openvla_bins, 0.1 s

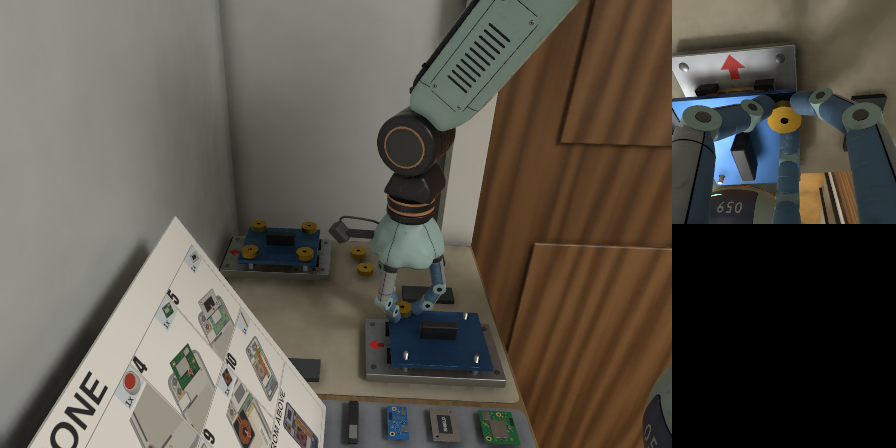R 92 116 740, -1 87 50, 61 -39 69, 20, tips 0 -17 146, 17 5 145, -14 14 146. Base. Camera 519, 2 -86 -50

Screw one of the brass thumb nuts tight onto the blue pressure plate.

128 129 128 128 129 128 10 128 128 128 127 130 128 128 128 128 128 128 128
